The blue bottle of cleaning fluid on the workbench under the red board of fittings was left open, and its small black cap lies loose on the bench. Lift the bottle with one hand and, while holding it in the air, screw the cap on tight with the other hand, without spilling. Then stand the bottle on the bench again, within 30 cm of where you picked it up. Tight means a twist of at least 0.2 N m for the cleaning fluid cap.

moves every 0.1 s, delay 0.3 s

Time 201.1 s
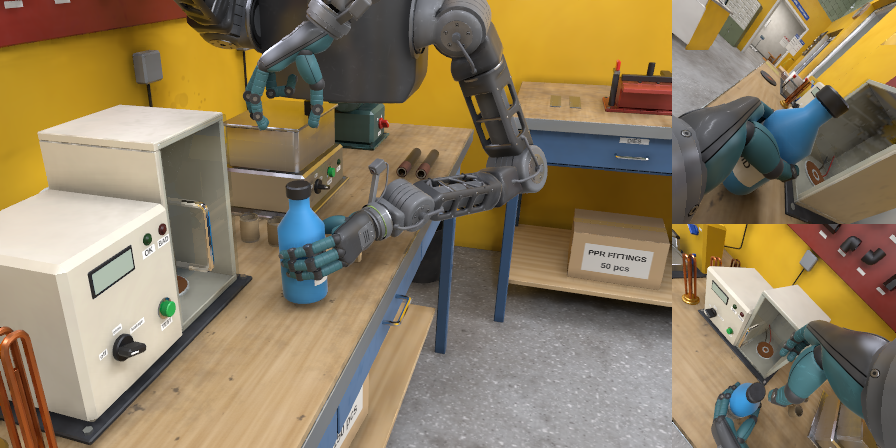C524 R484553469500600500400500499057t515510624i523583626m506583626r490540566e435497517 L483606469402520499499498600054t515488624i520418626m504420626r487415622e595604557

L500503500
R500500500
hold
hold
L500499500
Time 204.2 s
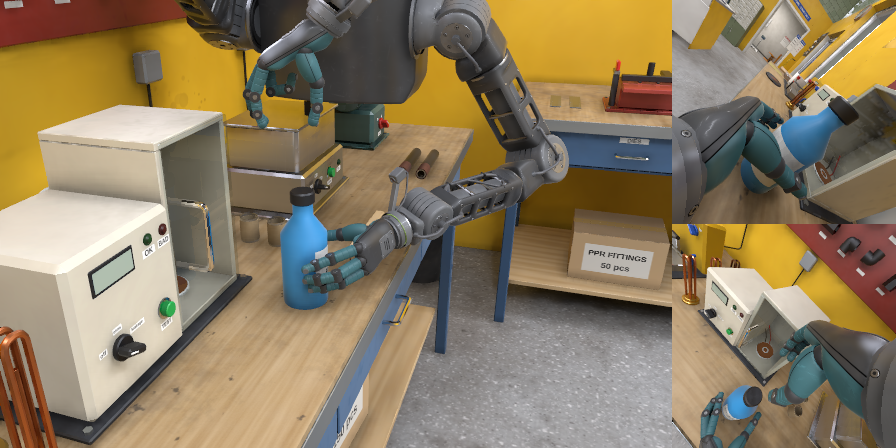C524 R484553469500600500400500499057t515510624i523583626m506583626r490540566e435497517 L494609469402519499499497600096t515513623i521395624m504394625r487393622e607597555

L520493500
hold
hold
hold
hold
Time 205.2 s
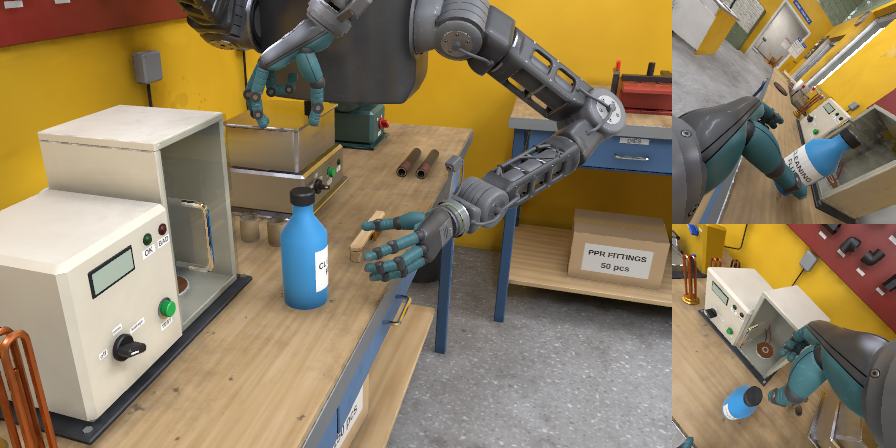C524 R484553469500600500400500499057t515510624i523583626m506583626r490540566e435497517 L515604469402519500499497600096t515513623i521395624m504394625r487393622e628577552

hold
hold
hold
hold
hold
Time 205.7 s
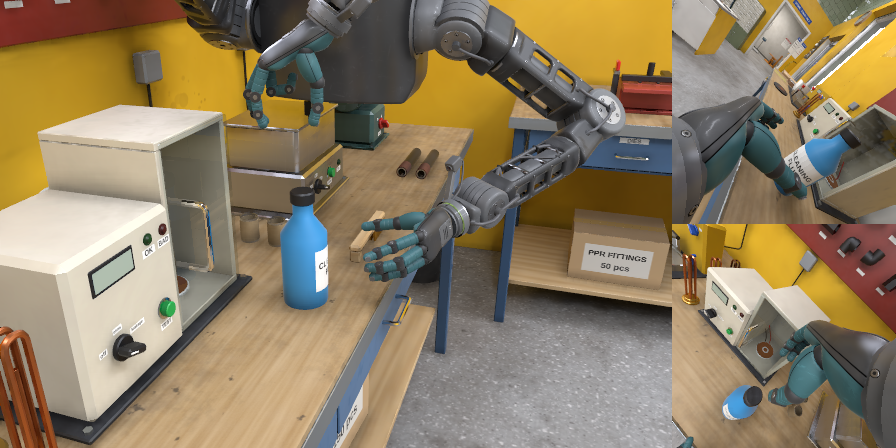C524 R484553469500600500400500499057t515510624i523583626m506583626r490540566e435497517 L515604469402519500499497600096t515513623i521395624m504394625r487393622e628577552

done
